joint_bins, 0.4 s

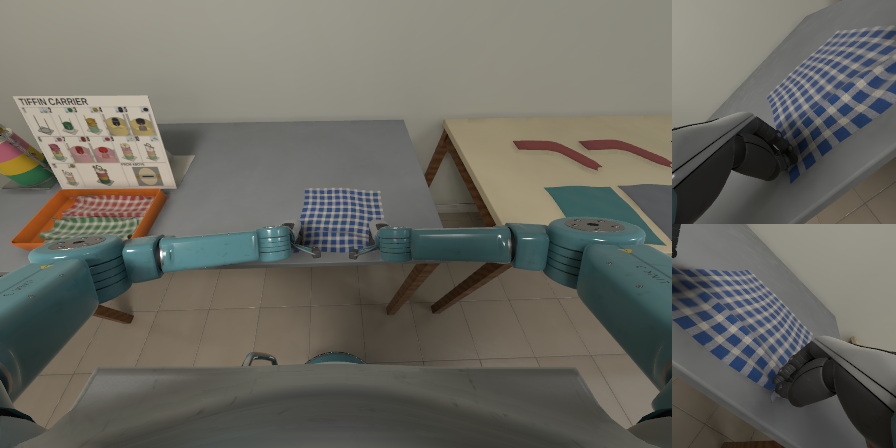R joints 63 31 -100 101 17 -70 94, 462 -113 15, 0 0 -100, 100 -4 0, 0, tips 13 48 121, 20 54 125, 4 52 124. L joints 56 32 -91 101 14 -70 88, 466 119 13, 0 0 -100, -100 -5 0, 0, tips 14 -52 120, 24 -48 123, 4 -52 123. Torso joints 346. Base. Head 0 55. Camera 127 0 611, 57 0 -82, 0 -100 0

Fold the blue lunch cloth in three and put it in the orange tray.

129 128 129 130 129 127 127 0 128 128 128 128 128 128 128 128 128 130 129 130 132 131 124 126 43 125 160 139 130 107 135 128 115 132 128 128 128 128 128 128
